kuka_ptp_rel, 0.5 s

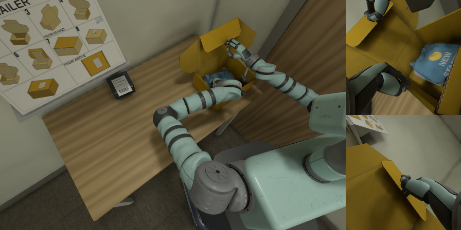R joints 38 39 -34 103 -5 -29 60, 615 -109 250, 79 28 -55, 46 34 82, 0, tips 40 72 62, 17 71 104, 3 69 105. L joints 66 26 -67 105 61 -112 118, 479 -9 131, 8 2 -100, -100 4 -7, 0, tips 12 -41 102, 19 -44 106, 3 -40 104. Torso joints 267. Base. Camera 66 353 897, 40 -14 -91, -28 -96 3

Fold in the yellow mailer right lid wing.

R: PTP_REL {A1 -6.14, A2 2.00, A3 3.00, A4 8.32, A5 -1.22, A6 -1.53, A7 0.01}
R: SET_middle({middle_x 0.0, middle_y -2.0, middle_z 0.0})
L: PTP_REL {A1 -0.01, A2 0.00, A3 -0.01, A4 0.11, A5 0.03, A6 -0.13, A7 0.11}
L: GRIP(0.1)
